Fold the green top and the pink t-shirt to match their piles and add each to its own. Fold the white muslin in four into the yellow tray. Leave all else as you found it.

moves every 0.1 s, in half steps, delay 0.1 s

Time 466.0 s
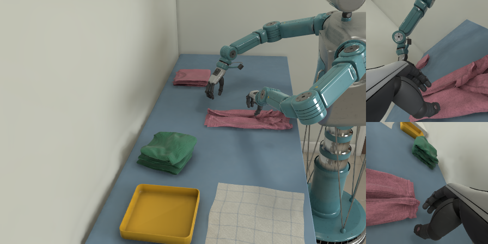C531 R531722673500600500423500436039t515520624i521573625m504574626e609658724 L566716624491596527530529409038t515480624i521427625m504427625e594656520

R498506490 L432500514487490494500
R498508490 L432502514487490494500
R498508490 L433504513487490494500
R499508492 L435504514488492496500
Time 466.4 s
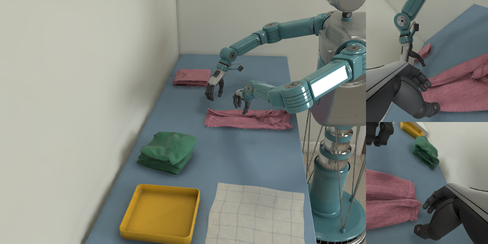C531 R530724671500600500423500436039t515520624i521573625m504574626e609659722 L553716626494598519537519409038t515480624i521427625m504427625e586651530

R499508492 L435504514487492497500
R496510492 L433504516487490497500
R496510492 L432506514487490494500
R498510490 L435510514487490494500
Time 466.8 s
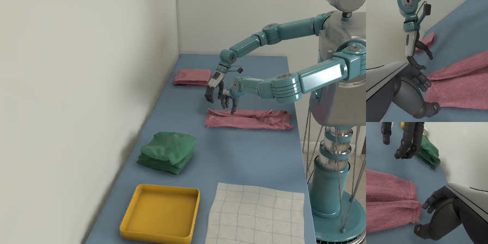C531 R530726669500600500423500436039t515520624i521573625m504574626e608660720 L538718629497600508544508411038t515480624i521427625m504427625e580648541

R498512490 L441518516488492496500
R499514489 L449526518491494498500e485510557
R499512492 L459532519496496499500e490516551
R499512494 L469534519497496500500
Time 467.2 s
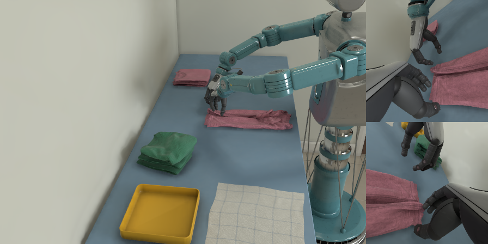C531 R530728667500600500423500436039t515520624i521573625m504574626e607662718 L528723633500600502548502412038t515480624i521427625m504427625e577650553

R499510494 L478534518497496500500
R499508494 L481532518497498500500
R498506496 L483526515498498499500
R500506497 L488522511498498499500
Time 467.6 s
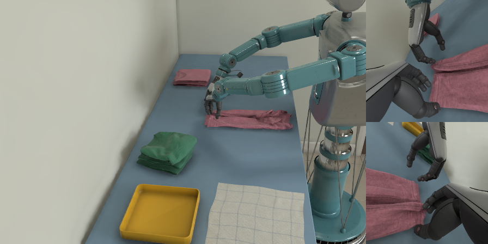C531 R529730667500600500423500436039t515520624i521573625m504574626e607663717 L525729636500600501549500413038t515480624i521427625m504427625e577656561

L493512505
hold
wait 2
R498508499 L500508503
R498516496 L501516506
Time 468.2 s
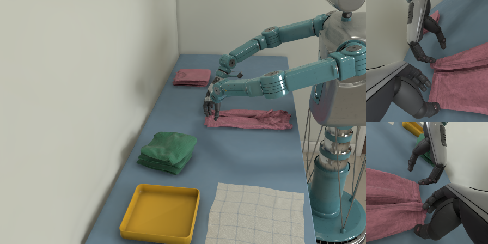C531 R529731666500600500423500436039t515520624i521573625m504574626e607663716 L524731637500600500549500413038t515480624i521427625m504427625e577657563

R499526494 L502524507
R499530494 L501528506
R499532494 L501532506
R500530497 L500530503
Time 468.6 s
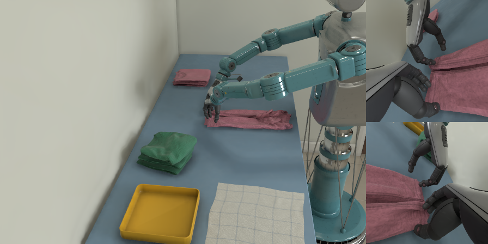C531 R529737665500600500423500436039t515520624i521573625m504574626e607667713 L524737638500600500549500413038t515480624i521427625m504427625e578661566

R501526498 L500526500
R500520500 L500522500
R500514500
hold
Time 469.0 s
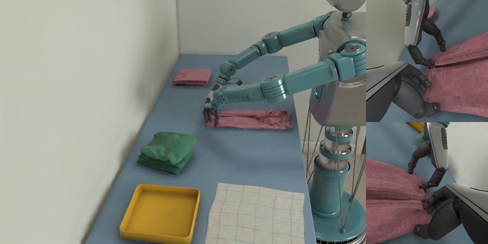C531 R529740665500600500423500436038t515520624i521573625m504572625e607669711 L524740638500600501549501413037t515480624i521427625m504427625e579664568

Ri500501500m500502501 Lm500499501
Rm500503501 Li500499501
L501506498i500498501m501498501
Rm500504501
Ri500502500 Li501498500
Rt500502500i500499500m500502501 Lt500499500i501501500m500501500
Rt500505500i500496500m500497501 Lt500496500i500505500m500504500
Lm500505500
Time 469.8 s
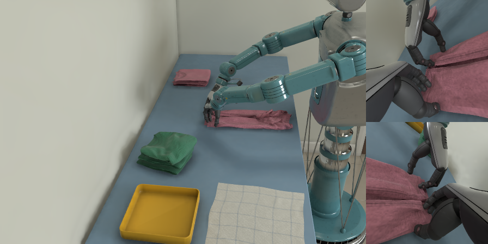C531 R529740665499600500423499436037t515521624i521572625m504572624e607669711 L524740638500600501550501413037t515480624i521428625m504427625e579664567

Rt500504500i500496500m500497501 Lt500496500i500505500
Rt500504500i500496500m500497501 Lt500497501i500506500m500504501
Rt500504500i500496500m500497501 Lt500497501i500506500m500504501
Rt500504500i500495500m500497501 Lt500496500i500506500m500505500
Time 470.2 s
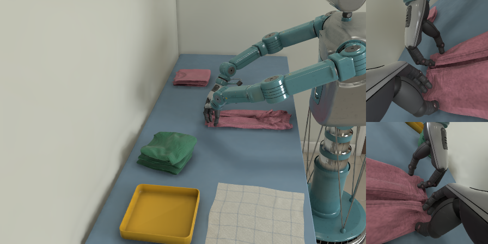C531 R529740665499600500423499436027t515526624i521568625m504568625e607669711 L524740638500600501549501413027t516475624i521433626m505433625e579664568

Rt500504500i500495500m500496501 Lt500494500i500507500m500506500
Rt500504500i500495500m500496501 Lt500494500i500507500m500505500
Rt500504500i500495500m500496501 Li500508499m500505500
Rt500504500i500494500m500495500 Lt500495500i500509499m500506500
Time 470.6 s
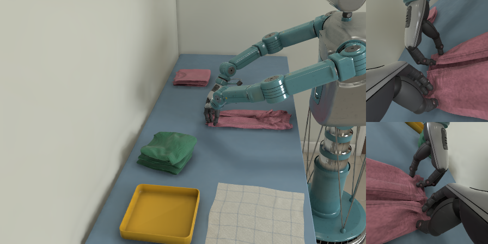C531 R529740664499600500423499436017t515531624i521563626m504564625e607669711 L524740638500600501549501413015t516469625i521439626m505439626e579664568

Rt500504500i500494500m500501500 Lt499494500i500508499m500506500
Rt500504500i500493500m500501500 Lt499494499i500508499m500506499
Rt500504500i500493499 Lt500494500i499508499m500506500
Rt500505500i500491499 Lt500494500i499507499m500506500
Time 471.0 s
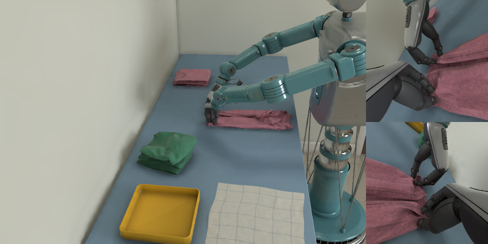C531 R529740664499600500423499436010t515535625i521558627m504563625e607669711 L524740638500600501549501413003t515463625i522446626m505445625e579664568

Rt500505500i500497499 Lt500495500i500507498m500505500
Rt500505500 Lt500493499i500506498m500506499
Rt500505500 Lt500492499m500505499
Rt500506500
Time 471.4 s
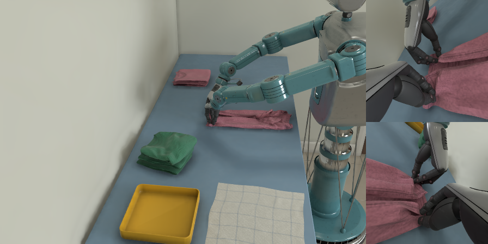C531 R529740664499600500423499436005t515540625i521557626m504563624e607669711 L524740638500600501549501413000t515460625i522451625m505451625e579664568

Rt500507499 Li500501500m500501500
Rm500501501 Lt502487495i499507497m500503498
Rt501510496i499491497m500498500 Lt503474488i497516493m500508496
Rt502522490i498482493m500494498 Lt505463480i496524487m501512493
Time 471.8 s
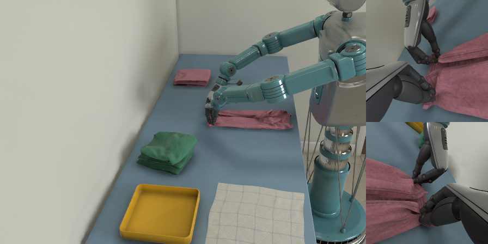C531 R529740664499600500423499436002t515543625i522557626m504563625e607669711 L524740638500600500549500413000t514458625i522452625m504452625e579664568

Rt504532482i498475488m500490496 Li496521488
Rt505532482i498475488 Li496520489
Lt507469483
hold
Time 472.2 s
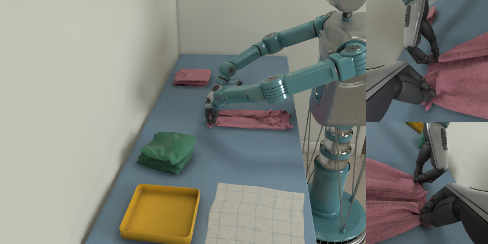C531 R529740665499600500423499436000t515545624i522557626m504561624e607669711 L524740638500600500549500413000t512452623i521455624m503453625e579664568

Rm501491497
Rt506522487 Li497520489
Ri498485492
Rt506519488
hold
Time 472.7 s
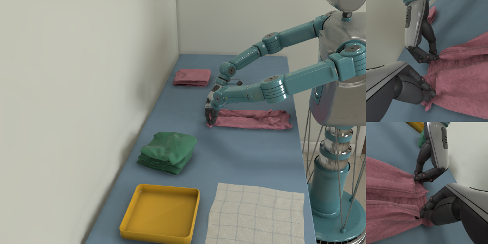C531 R529740665500600500423500436000t512556619i521548623m504558623e607669711 L524740638500600500549500413000t512452623i521455624m503453625e579664568

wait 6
R502498501 L500498497
R502488501 L500488497
R502478501e497480513 L500478497
R504470501 L501468498
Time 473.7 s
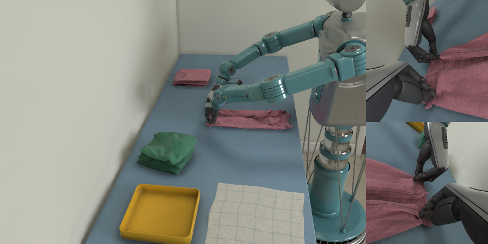C531 R529738665500600500423500436000t512556619i521547623m504559623e607667712 L524738638500600500549500413000t512452623i521455624m503453625e578662566

R504462501 L504464498e491468485
R507462501i499485492 L505462497
R508462499500500503500 L510462498500500503500
R513464497501500506500 L513462497501500506500
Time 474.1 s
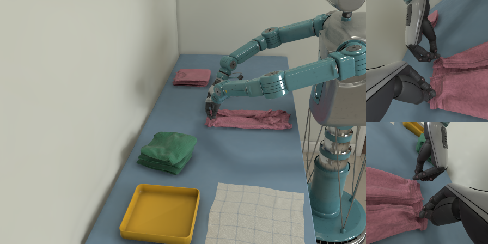C531 R531730665499600501423499436000t512556619i520547623m504559623e607662717 L526729637499600500549501413000t512452623i521455624m503453625e576656562

R515464497499500507500 L517464498502500507500t503505502i500495502m501497501
R520466498501500506500 L517466498502500507500
R520468498501500506500t506516490i499487494m500495498 L520470498501500506500t503504501
R520472498501500506500t504510494i500492497m500498500 L521472496501500506500t502503500i500498501m500499500
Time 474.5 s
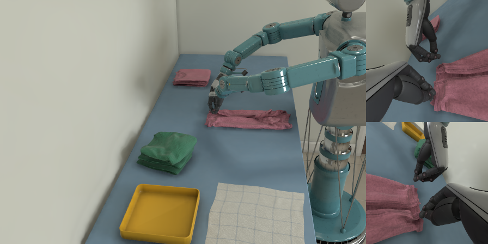C531 R535722664494600501423496437000t512556619i521547623m503558623e609659724 L529722637494600501549504413000t513455624i521451625m504450626e576650557

R517478498502500504500t503503498i501496500m500501501 L518478497t502501499
R514484496502500504500t501495501i501501502m500504502 L514484498500500503500t501500499i501500500
R507492498t500491502i501504502m500505502 L507490501
R503498500 L503496500
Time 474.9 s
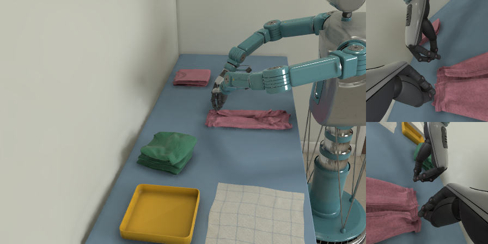C531 R537719664491600502423495437000t511550620i523549625m503563625e611657727 L532719637492600501549505413000t513455623i522451625m503450625e576647554

Rm500501500 L500500500
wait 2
Lt500500499
Rt501498501i502506502m501500500 Lt500501499i501499500m499499500
R497500500500502497500t501488503i503512503m501505501 L497502500501498498500t500510501i502491502m499490502
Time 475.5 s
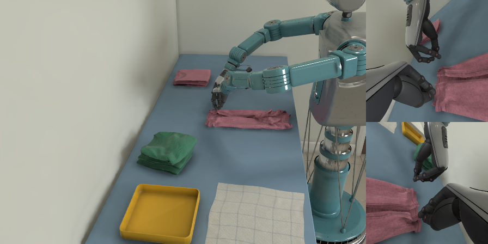C531 R537719664491600502423495436000t511548620i523547625m503563625e611657727 L532719637492600501549505413000t513455622i523451625m503450625e576647554

R494502501497506495500t500471503i503528505m500516501 L494502501501494496500t500528503i502474504m498474504
R492502501495508493500t501461502i502536503m500520501 L492502501501492493500t500538501i501463501m499469501
R492504501496510492500t502469500i501528500m500517500 L492502501502490491500i500474500m501478499
R490504502496512492500i498516497m500511499 L490504500500488490500t501517498i498482497m502485497
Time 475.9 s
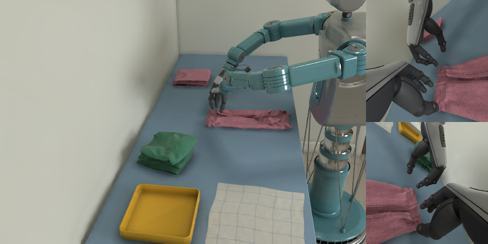C531 R536720664496600500420497441054t512513624i526581629m504582626e610658725 L531720637496600502554504416054t513489624i525418628m502420627e576648555

R489504501495514491500t502493500i497507497e492496488 L487506500500486490500t501506499i498494498e497498516
R487506503493516489500i497503498 L486508502502484488500t501502500
R486508502494518488500i498501499 L486508502503482487500t501500501
R487512503494518488500 L486510502501482486500i499500500
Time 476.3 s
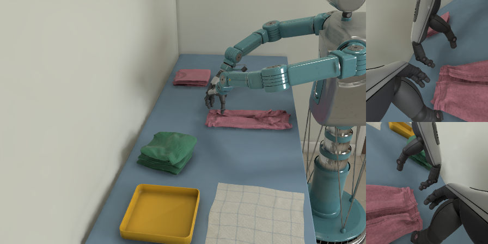C531 R533722664505600495412502452066t514506624i522587626m504587625e608657722 L528721637506600503565499424067t514495624i523412626m503413626e576649558

R487510503494516488500 L486510502500484487500
R486510504493516489500t501501501i499500499 L486510502502484488500t501499501i499501500m501500500
R486512502495518491500 L489512501502482488500t501499500i499501499
R487514500495518491500 L487512503502482488500
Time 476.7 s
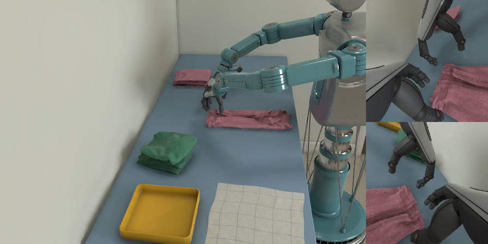C531 R531723665511599490408506461066t515507624i521587625m504587625e607659718 L526723637514599505572494431066t515494625i522413626m504413626e576651562

R489514501495518491500 L487514503502482488500
R489516501495520491500 L486516504500482490500
R487518500496520492500 L489518504500480490500
R487520500496518492500 L489520504500480490500
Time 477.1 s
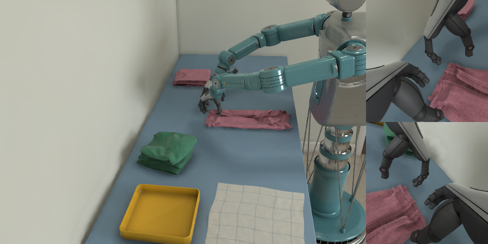C531 R528727665517597484404512476065t515507625i521587625m504587625e605661714 L523727638522597509581487443065t515493624i521413625m504413626e576653566

R489522501495518491500 L490522502502482491500
R492524501495518491500 L492524504502482491500
R494526501496516492500 L494526501502484491500
R497530500498510493500 L496530502501490493500
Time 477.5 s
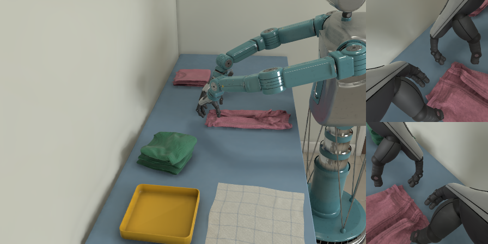C531 R527732665520596479403518486065t515507625i521587625m504587625e604663709 L522731639526596512586483452065t515493624i521413625m504413626e577657571

R497532500 L497534500
R497530500 L499530502500500497500
R500524500 L498524499
R500514500500500500500 L500514500
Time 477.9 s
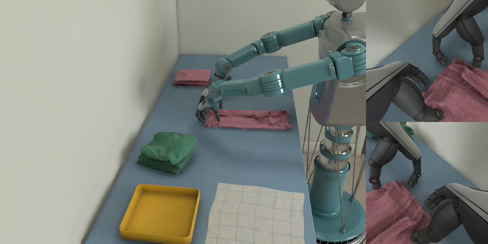C531 R527738665522595478403519487065t515507625i521587625m504587625e604666704 L522738639529595513586480453065t515493624i521413625m504413626e578662575

hold
hold
hold
R502502501502500504500t500502500i500496500m500497500 L500502500501500506500t500497500i500504500m500503500
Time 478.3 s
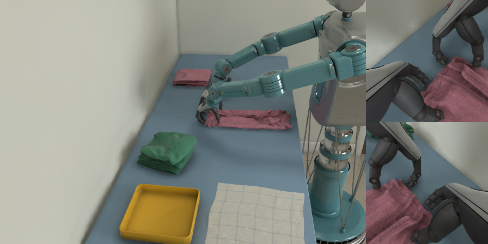C531 R527738665522595478403519487065t515507625i521587625m504587625e604667704 L522738639528595513586481453065t515493624i521413625m504413625e578662575

R503504500502500510500t500504500i500494500m500495500 L501504498501500511500t500495500i500506500m500505500e495488481
R503504500503500513500i500494500 L504504498503500513500t500494500i500506500m500505500
R503504500501500511500t500504500i500495500m500495500e505496522 L506504499502500510500t500495500i500506500m500505500
R504502501t500504500i500495500m500495500 Lt500495500i500505500m500505500
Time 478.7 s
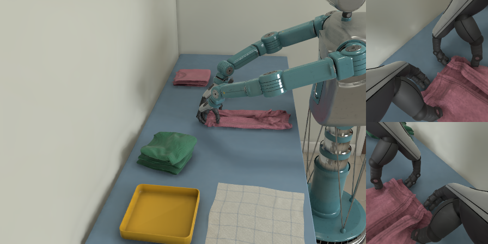C531 R527739665515597480402512488056t515511625i521580625m504582625e605667708 L522739639521597514587488453054t515488624i521420625m504418626e578660571

R506500499t500504500i500495500m500495500 L503500500t500496500i500505500m500505500
Rt500504500i500495500m500495500 L503500500t500496500i500505500m500505500
R503502500t500504500i500496500m500495500 L503502500t500496500i500504500m500505500
R503502500t500504500i500495500m500495500 L503502500t500496500i500504500m500505500
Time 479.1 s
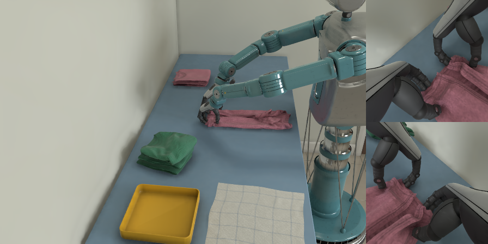C531 R528739664514597480401512487044t515516625i521574625m504575625e606666709 L523739639520597514587488453042t515482624i521426625m504425626e577660571

Rt500504500i500496500m500495500 L504502498t500496500i500504500m500505500
R503500500t500505500i500496500m500495500 L504500498t500496500i500504500m500505500
R503500500t500505500i500496500m500495500 Lt500496500i500504500m500506500
R503502500t500505500i500496500m500495500 L503502500t500496500i500504500m500506500
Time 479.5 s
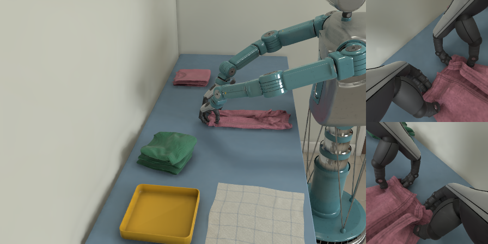C531 R528739664514597480401512488034t515521625i521570625m504570625e606666710 L523739639520597514587488453033t515479624i521430625m504431626e577660570

R503502500t500505500i500496500m500495500 L503502500t500496500i500504500m500506500
R504500498t500505500i500496500m500495500 L504502498t500496500i500504500m500506499
R504500498t500506500i500496500m500495500 L503500500t500496500i500504500m500506499
R503500500t500506500i500496500m500495500 L503500500t500496500i500504500m500505500
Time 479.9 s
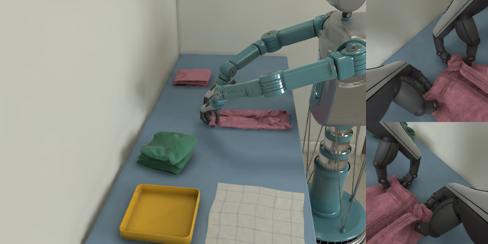C531 R529740664514597480401512487023t515526625i521565625m504564626e606666711 L524740639520597514587488453022t516474624i521435625m504438625e577660570

R503502500t500506500i500495500m500494500 L504500501t500496500i500504500m500504500
R503502500t500506500i500495500m500494500 Lt500495500i500504500m500504500
R503502500t500506500i500495500m500494500 L503500500t499495500i500504500m500505500
R503500500t499506500i500495500m500494500 L503502500t499495500i500504500m500505500
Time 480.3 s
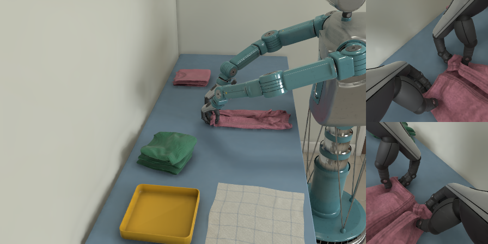C531 R529740664514597480401512488011t516533625i521560626m504558626e606667711 L525740639521597514587488453013t516469624i521440625m504443625e577659569

R503502500t499506499i500495500m500494499 L503502500t500495500i500504500m500505500
R504502501t499507499i500494500m500493499 L504502498t500495500i500505500m500505500
R504502501t500507499i500494499m500494499 Lt500495500i500505500m500505500
R503502500i500494500m500494500 Lt500494500i500505500m500506500
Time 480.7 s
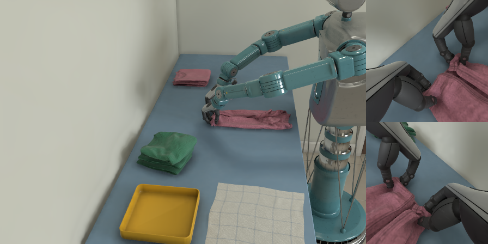C531 R530740664514597480401511487001t515537625i521554626m504552626e607667712 L525740638520597514587488453005t515466625i521444626m504447626e577659568

Rt500502499i500493499 Lt500493499i500506499m500506499
Rm501497499 Lt500497499i500507499
Rt501512497i499494498m501495498 Lm500502498
Rt502526491i498487494m501491495 Lt500494498m500503498
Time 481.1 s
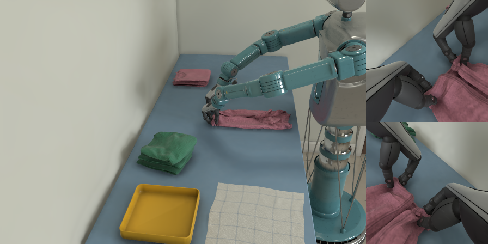C531 R530740664514597480401512487000t515535626i521550626m504550626e607667712 L525740638520597514587488453003t515467626i522449626m504450626e577659568

Rt504537483i498480489m501487492 Lt501480494i499509496m500507496
Rt505540480i498477488m501486492 Lt503468487i498517491m501511494
Lt505460481i497522488m502514492
hold
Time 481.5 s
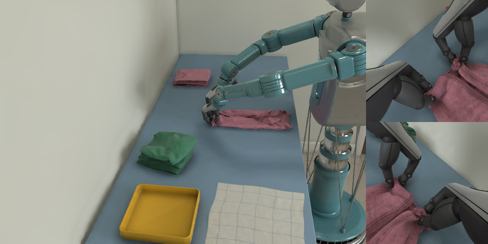C531 R530740664514597480401512487000t515537625i521551626m505550626e607667712 L525740638521597514587488453000t515464625i521448626m503450626e577659568

hold
R500500500 L500500500
R500492500 L500494500499500502500
R500484500500500503500 L501484498500500503500
